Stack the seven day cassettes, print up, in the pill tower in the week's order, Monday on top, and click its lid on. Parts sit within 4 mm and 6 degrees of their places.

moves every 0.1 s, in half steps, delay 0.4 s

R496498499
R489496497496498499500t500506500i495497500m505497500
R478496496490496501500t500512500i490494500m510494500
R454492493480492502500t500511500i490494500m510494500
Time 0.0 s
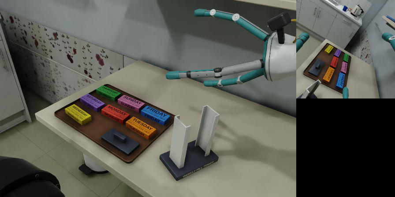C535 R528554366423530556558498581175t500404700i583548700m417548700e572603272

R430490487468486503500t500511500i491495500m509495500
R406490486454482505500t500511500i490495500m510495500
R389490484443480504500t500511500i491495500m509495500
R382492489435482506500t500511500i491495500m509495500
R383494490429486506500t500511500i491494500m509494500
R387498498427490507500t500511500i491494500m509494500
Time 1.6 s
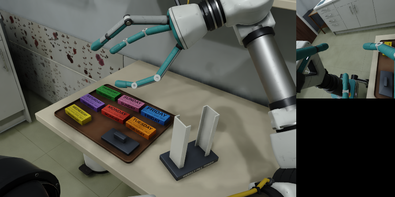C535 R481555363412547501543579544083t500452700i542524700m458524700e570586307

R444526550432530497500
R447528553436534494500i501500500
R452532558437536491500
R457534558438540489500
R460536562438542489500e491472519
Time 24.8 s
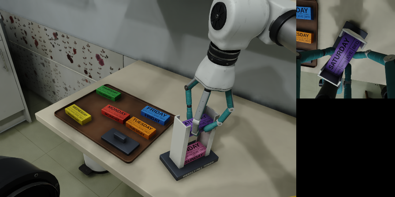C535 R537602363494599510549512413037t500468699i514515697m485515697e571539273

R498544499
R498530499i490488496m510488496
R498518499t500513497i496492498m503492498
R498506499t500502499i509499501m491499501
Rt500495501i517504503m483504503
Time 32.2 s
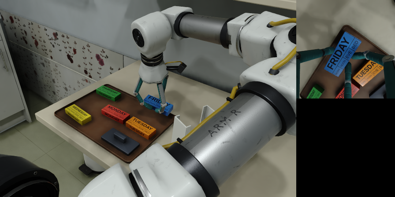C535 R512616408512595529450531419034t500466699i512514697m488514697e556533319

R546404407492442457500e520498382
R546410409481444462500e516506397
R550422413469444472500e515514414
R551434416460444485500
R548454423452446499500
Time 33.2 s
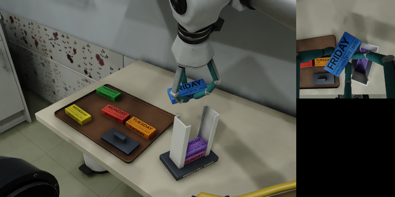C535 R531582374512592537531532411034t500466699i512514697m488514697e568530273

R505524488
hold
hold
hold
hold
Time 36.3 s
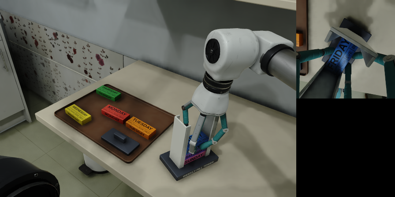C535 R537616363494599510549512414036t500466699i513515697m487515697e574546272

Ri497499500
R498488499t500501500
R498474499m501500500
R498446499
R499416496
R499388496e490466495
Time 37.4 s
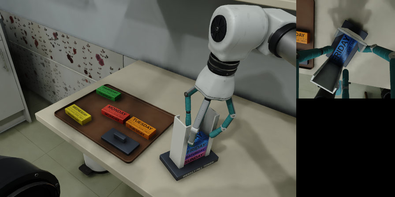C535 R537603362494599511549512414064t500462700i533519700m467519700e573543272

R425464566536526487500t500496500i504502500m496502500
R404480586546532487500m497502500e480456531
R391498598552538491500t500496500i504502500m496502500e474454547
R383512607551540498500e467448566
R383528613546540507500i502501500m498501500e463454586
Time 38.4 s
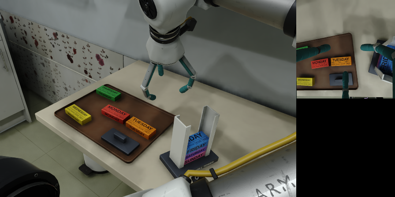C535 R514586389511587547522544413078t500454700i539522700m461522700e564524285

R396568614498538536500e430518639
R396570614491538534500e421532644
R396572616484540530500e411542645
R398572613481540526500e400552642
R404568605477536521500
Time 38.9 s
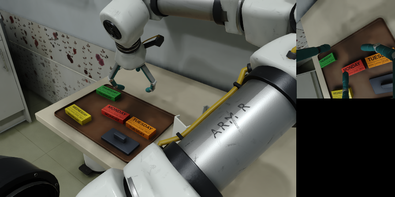C535 R492597413506583555487555418078t500454700i540523700m460523700e553521311

R414560592478532517500
R430548575481526512500
R447534555486520508500
R464522535489514505500
R480512518
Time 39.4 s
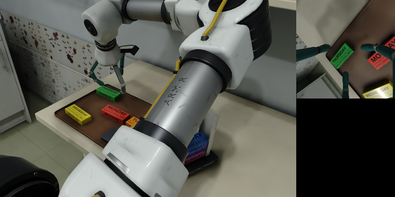C535 R473613435503591542455539419078t500454700i540523700m460523700e534528340

hold
hold
hold
hold
R499504502495500497500
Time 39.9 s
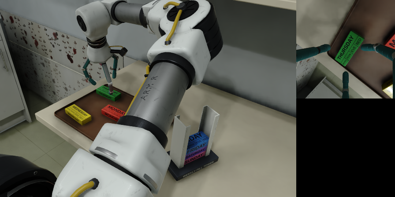C535 R464619444503594533444529422078t500454700i540523700m460523700e521536353

R499510502488500495500
R497524505477502494500
R495534506471502492500t500503500i497499500m502499500
R495542504472502491500t500504499i495497499m505497499
R494544502477500492500t500509498i489493498m511493498
R496536501t500504500i497498500m503498500
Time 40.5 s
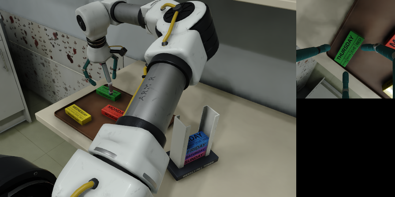C535 R465620444504595530444527421078t500454700i540523700m460523700e519537355

R498528501493500498500t500503500i497498500m503498500
R500516500t500499501i502501501m498501501
R498508499
hold
Rt500503500i498499500m502499500
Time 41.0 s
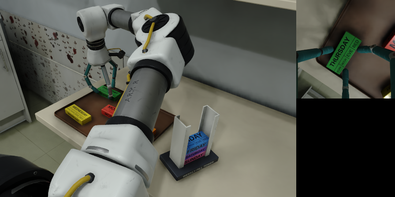C535 R464628444508599514445516418060t500462699i531518699m468518698e510544361

Rt500508500i492496500m507496500
Rt500512500i490494500m510494500
Rt500507500i490494500m510494500
Rt500502499i499498499m501499499
Rt500509497i492494497m508494497
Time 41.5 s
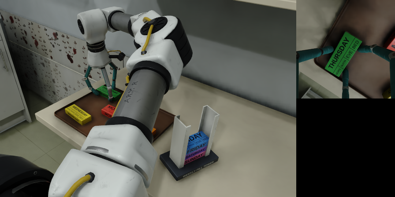C535 R464630444508599513445516418060t500463699i532518699m468518699e509546362

Rt500516495i483489494m516489494
Rt500520495i479486493m521486493
hold
Ri489486495m511487495
Ri492486496m508487497
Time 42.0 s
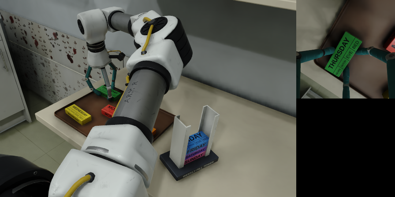C535 R464630444508599513445516418047t500467699i523516699m476516699e509546362

Rm507487497
Ri489487496m510488496
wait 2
R499484498502500499500
R499466496506500500500
R505442490515498502500
R513426480524494505500
R535416454537484504500
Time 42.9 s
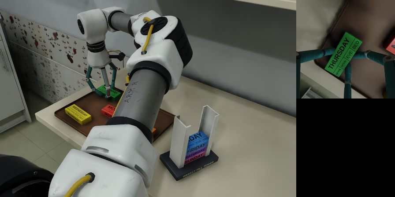C535 R464630444508599513445516418036t500468699i514515697m485515697e509546362

R558414427544474500500i491486495m510487496
R577418400546464495500e646418366
R589422384544460487500e646432349
R595430376536458481500e633448342
R599434375526458474500e613464346
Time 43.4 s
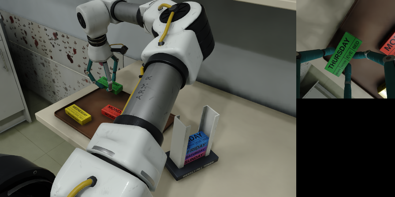C535 R468619441506596528448527419036t500468699i514515697m485515697e518538355

R600436377514460469500e596476351
R598438380504460463500e581484356
R599440382497462461500e571494358
R601440381491462461500e562504361
R603442382481462464500e558516364
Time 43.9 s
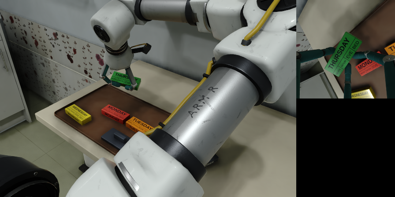C535 R486603420504584554475554419036t500468699i514515697m486515697e545523326

R603444382475460470500e553528368
R606448384464458477500
R606452386459458487500
R604460393451458498500
R601470402448458507500
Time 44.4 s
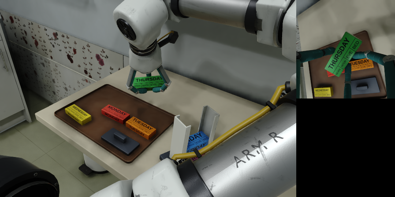C535 R505592399510583554508554416036t500468699i514515697m486515697e559522297

R589484414450462513500e520540467
R573496429456468515500i492485495m509487495e515532479
R550510450468478511500
R528520469479486506500
R513518486i490487496m509488496
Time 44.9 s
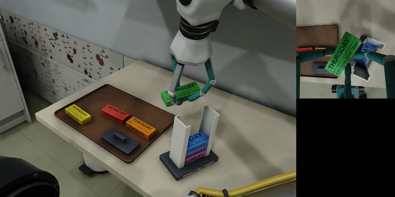C535 R528584373503596529539526411036t500468699i514515697m486515697e568530276

R502510493
hold
hold
hold
R496502501
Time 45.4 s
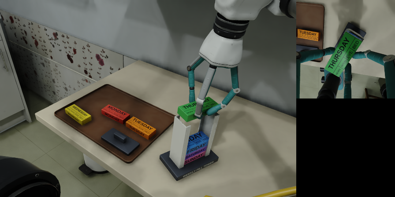C535 R536587363493599510549512414036t500467699i514515697m486515697e570535274

R496506501
R496516501
R498522499
R498518499
hold
hold
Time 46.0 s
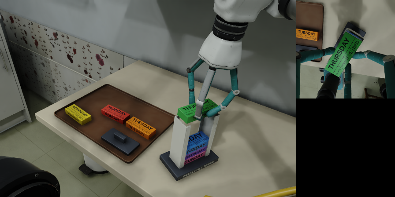C535 R536588363494599510549512414036t500468699i514515697m486515697e570535274

hold
R498508499
R498520499
R498540499
R498556499
R498568499e507524496
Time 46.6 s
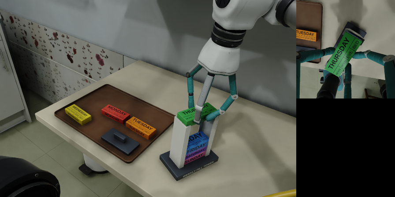C535 R536591363494599510549512414036t500468699i514515697m486515697e570537274

R498570499
R496564499
R498554499
R498540499
R498528501i490488495m509489496
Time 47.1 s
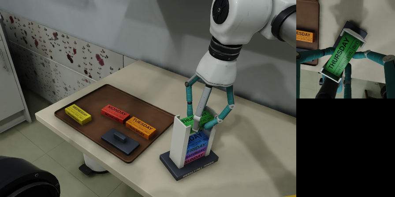C535 R537599363494599510549512414036t500468699i514515697m486515697e572540273

R498514499t500513497i497492497m503492498
Rt500502500i509499501m491500502
Rt500495501i518504503m482504503
Rt500494501i519505503m481505503
R498498499t500495500i516503501m485503501
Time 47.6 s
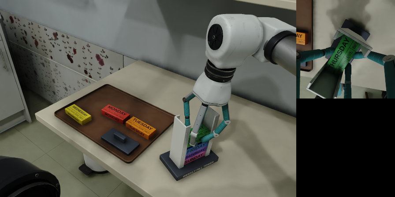C535 R537610363494599510549512414036t500468699i514515697m486515697e573544273

Rt500498500i505501500m496501500
Ri500499500
Rt500501500m502499500
R498488499i498500500
R498472499
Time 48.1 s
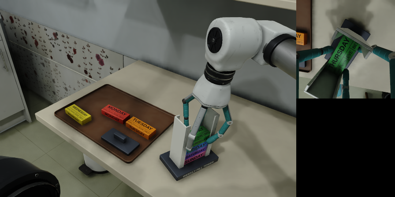C535 R537611363494599510549512414065t500461700i534520700m466520700e573544273

R498444499
R497412497e490472501
R499390496e487462498
R498384494
R487396500505504496500t500498500i501500500m499501500
R465418508513510494500
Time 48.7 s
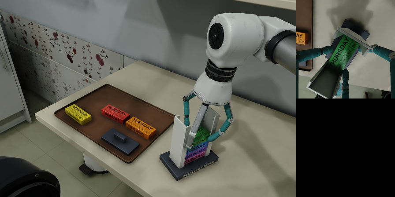C535 R537608363493599510549512414064t500462700i534520700m467519700e573543272

R433442522525520493500t500496500i503502500m497502500
R401462533536530489500e484462501
R374482545547538490500t500496500i504502500m496502500e480456510
R356500555551544496500e471444529
R345516562550546506500t500497500i503502500m497502500e466442554
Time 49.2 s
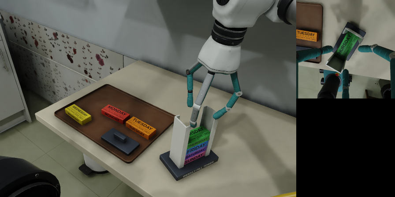C535 R536588363495599513548514413066t500460700i534520700m466520700e570536273

R344532564542548517500i502501500e458438577
R346544566533548528500e453442595
R350556565524548539500e445454612
R355564567515548544500e440464624
R357570567505546546500e433476634
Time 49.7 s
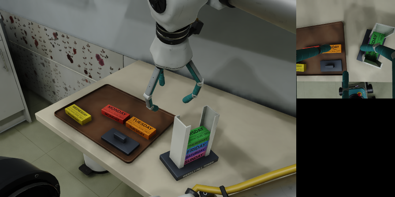C535 R513584374507591540526537411076t500455700i539522700m461522700e565525278

R358574569496546545500e419484644
R358574569489546541500
R358576569481548535500
R359576568475548530500
R369572565473544522500
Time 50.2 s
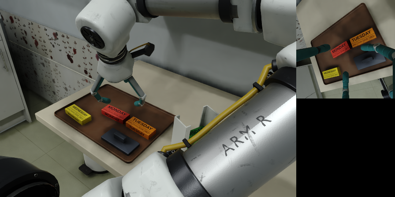C535 R484595389503585553486553416079t500454700i540523700m461523700e552514301

R383564557473540516500e392536617
R407552546478532511500
R429538535483524507500
R454524522489516505500
R474512512
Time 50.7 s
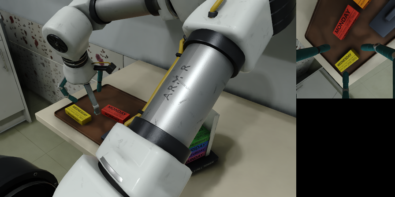C535 R456611402498591541449535422079t500454700i540523700m461523700e531515333

R488504503
hold
hold
hold
hold
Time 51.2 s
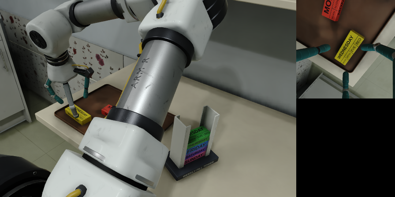C535 R443619409500595530434522428079t500454700i540523700m461523700e516520346

R498504501494500495500
R497512503488500493500
R495524504480502487500
R493536506475502484500t500503500i497499500m502498500
R493542504475502484500i495497499m505497499
R492544502480502487500t500509499i489494498m511493498
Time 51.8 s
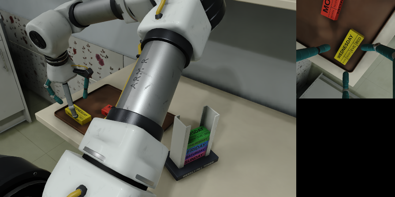C535 R442619409499595530434522428079t500454700i540523700m461523700e516520347

R496538501487502491500t500504500i497498500m503498500
R498530499t500504500i496498500m504498500
R498518499t500500501i502501501m498501501
hold
hold
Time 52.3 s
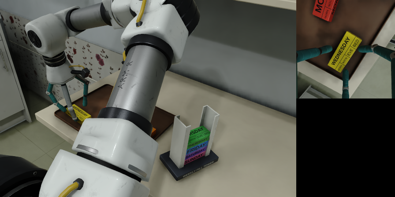C535 R442627409509599514435516426061t500461699i532518698m468518698e508526354

Rt500504499i498499500m503499500
Rt500509499i492496500m508496500
Rt500512500i490494500m510494500
Rt500499500i490494500m510494500
Rt500503499i497497499m503497499
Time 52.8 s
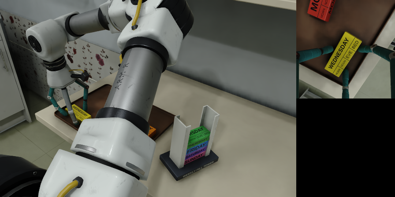C535 R442630409510599512435516426063t500461700i533519699m467519699e506529356

Rt500511497i490493496m510493496
Rt500520495i483489493m517489493
Rt500520495i481487493m519487493
Rt500521495i484486494m516486494
hold
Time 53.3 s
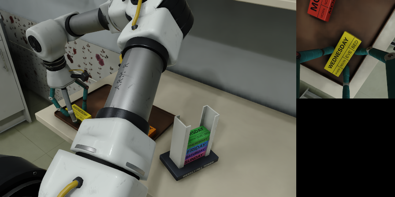C535 R442630409510599512435516426048t500465700i524515699m476515699e506529356

Ri489487496
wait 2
R500484500
R499468498505498503500
R507444494512496507500
R517428487524492510500
R544416473534482511500
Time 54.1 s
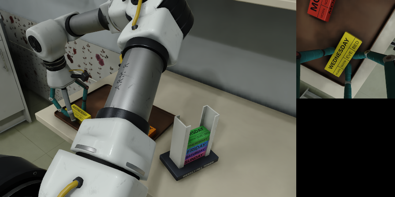C535 R442630409510599512435516426036t500467699i513515697m486515697e506529356

R573414456540472509500
R601418439545462504500e643446369
R620424432543456496500e650458350
R629428427537454485500
R633432426528454475500
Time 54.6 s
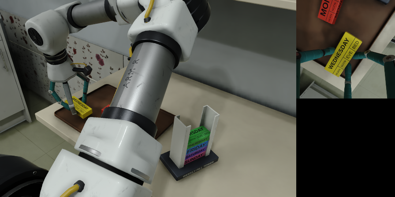C535 R445620408506597523437521425035t500467699i513515697m486515697e514522349

R633436428520454467500
R632436432512456461500e596516351
R634438432502456456500e583522355
R635438434495458454500e570528361
R635442434487456456500e568544368
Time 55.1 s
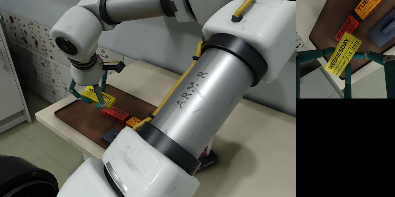C535 R467605397498587549461545419035t500467699i513515697m486515697e542513319

R637444435481456462500e560556378
R640448436471454471500e555566390
R640452438461452480500e547566411
R637462441454452493500e537564435
R630472447451454502500
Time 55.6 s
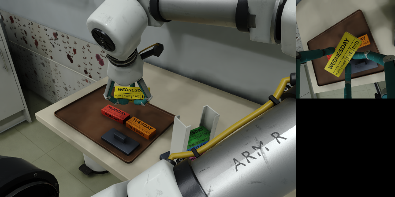C535 R493593385505585553497553415035t500467699i513515697m486515697e558518290

R614484454453460510500
R593496462459466510500
R563510473471476508500
R537520483483484505500
R516518491
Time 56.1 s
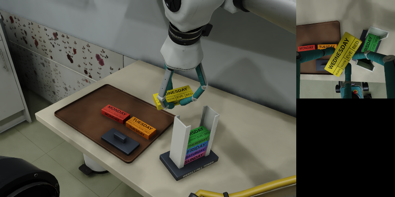C535 R523584370503595531535528411035t500467699i513515697m486515697e567530273

hold
hold
R496498499499500498500
hold
hold
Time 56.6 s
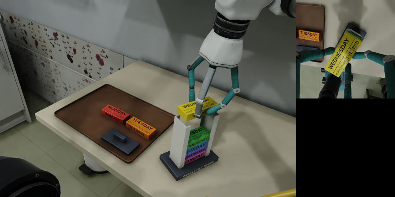C535 R536587363493599512548514413035t500467699i513515697m486515697e570535273

R496502501
R496506501499498498500
R496516501
R496520501
R498518499e503506495
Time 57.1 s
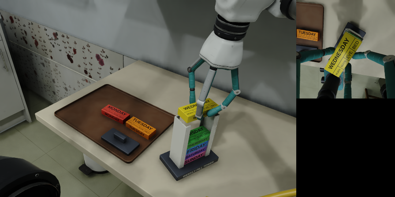C535 R537587363493599511549513414035t500467699i513515697m486515697e570535273

hold
hold
hold
hold
R498508501
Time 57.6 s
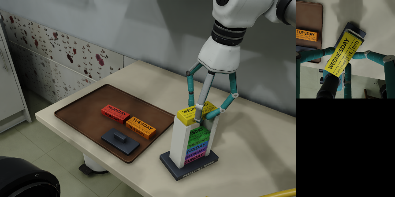C535 R536590363494599511550512414035t500467699i513515697m486515697e570536274

R498522499
R498542499i491486496
R498556499
R498560499
R496556499
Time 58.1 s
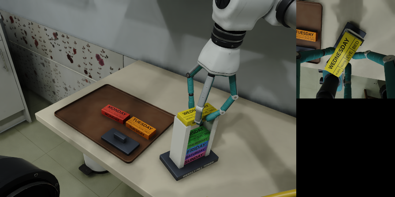C535 R537591363494599511550512414035t500467699i513515697m486515697e570536273

R496544499
R498532499i490488496m510488496
Rt500514497i497492498m504492498
R499506498t500503499i510500501m491499501
Rt500495501i518505503m482505503
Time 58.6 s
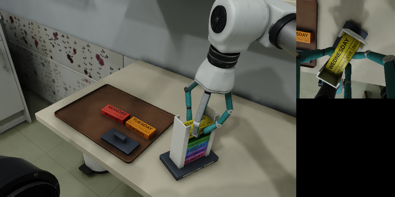C535 R537603363494599510550512414035t500467699i513515697m487515697e572540273

Rt500494501i520505503m481505503
R498498499t500495501i516503502m484504502
Rt500498500i505500500m495500500
Ri500499500m500499500
Ri498499500
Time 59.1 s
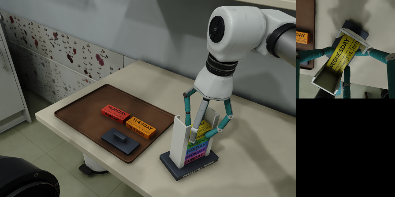C535 R537606363494599511550512414053t500464699i526518699m474518699e572542272

R498490499i498500500
R498476499m501500500e496490495
R498450499
R497422497
R497402497502502499500
R493396498503502497500
R481398506511508495500t500498500i502501500m498501500e486464496
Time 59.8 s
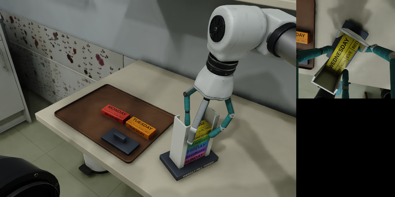C535 R537605363494599511550512414065t500461700i534520700m466519700e572542272

R461404518522518489500e482456495
R444410529533528486500t500496500i504502500m496502500e482458495
R430420537543536483500m497502500e484466503
R421440544548540486500t500496500i504502500m496502500e488476510
R420464546550546492500e492486523
